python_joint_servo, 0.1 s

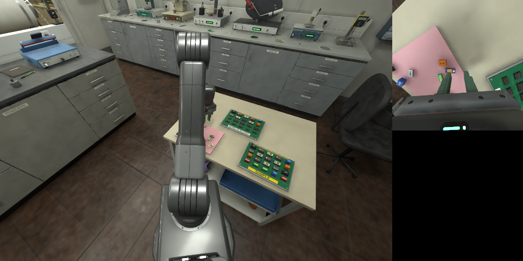R joints 8 53 80 0 47 -35, 590 -141 68, 0 0 -100, 45 -89 0, 30. Torso joints 408. Base. Camera -90 -8 737, 66 -6 -75, -9 -100 0
arm.servo_j([0.139, 0.931, 1.395, -0.005, 0.815, -0.607])
arm.gripper.move(0.030)
torso.move(0.408)
base.move(0.000, 0.000, 0.000)

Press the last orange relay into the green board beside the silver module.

arm.servo_j([0.075, 0.936, 1.407, -0.004, 0.799, -0.500])
